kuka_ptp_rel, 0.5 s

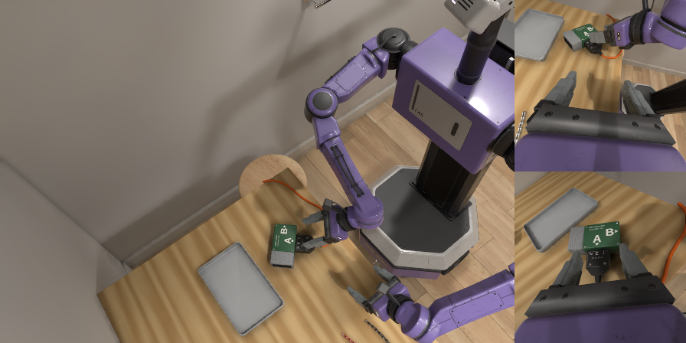R joints 87 4 75 82 -3 123 78, 594 -27 77, 67 -47 -57, -61 -79 -6, 68. L joints 109 50 53 76 147 76 -117, 583 200 145, 0 -83 -56, -100 0 0, 83. Torso joints 692. Camera 910 414 1447, -21 -45 -87, -79 60 -12

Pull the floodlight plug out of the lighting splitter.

R: PTP_REL {A1 -1.00, A2 -6.80, A3 -0.57, A4 -9.73, A5 1.63, A6 2.57, A7 -1.97}
L: PTP_REL {A1 -2.77, A2 -4.53, A3 2.05, A4 -7.08, A5 -2.92, A6 6.33, A7 -3.72}
